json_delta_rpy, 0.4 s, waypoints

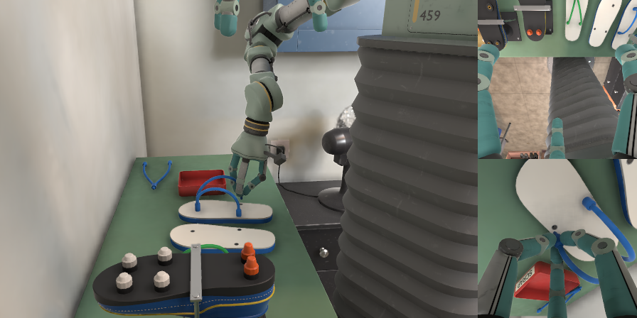R 247 -383 835, 21 -7 -97, 91 -34 23, 7, tips 0 -10 145, 12 6 146, -10 5 146. L 446 -81 1241, 0 0 -100, 0 -100 0, 142, tips 0 82 147, 71 -41 147, -71 -41 147. Base. Camera 774 336 1257, -55 -76 -36, -81 59 0

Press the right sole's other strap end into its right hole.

{"right": {"position": {"x": 2.6, "y": -3.0, "z": -0.1}, "rotation": {"roll": -2.1, "pitch": -4.9, "yaw": 4.1}, "grip": 0.04, "thumb": {"thumb_x": 0.0, "thumb_y": 16.0, "thumb_z": -9.3}, "index": {"index_x": -23.3, "index_y": -11.5, "index_z": -15.8}, "middle": {"middle_x": 22.9, "middle_y": -12.4, "middle_z": -16.3}}, "left": {"position": {"x": 0.4, "y": 0.1, "z": 0.0}}, "base": {"forward": 0.0, "left": -0.2, "turn_left": 0.0}}
